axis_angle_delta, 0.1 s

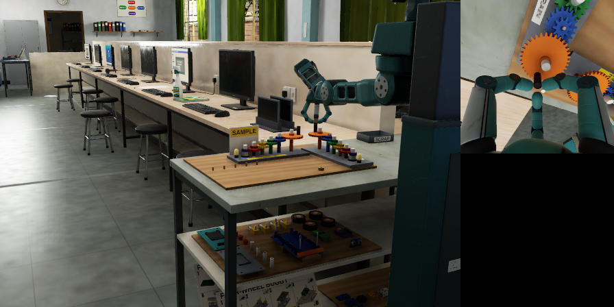R 672 -123 893, 2 2 -100, 6 100 2, 18, tips 0 -17 134, 15 9 135, -15 9 136. Base. Camera -960 968 1241, 89 -38 -24, -40 -92 0

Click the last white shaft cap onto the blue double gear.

position: 1.0 0.8 1.1; rotation: -0.05 -0.10 0.99 9.6; gripper: 2.2; thumb: 0.0 -0.3 0.1; index: 0.2 0.1 0.1; middle: -0.2 0.1 0.0
base: 0.0 0.0 0.0
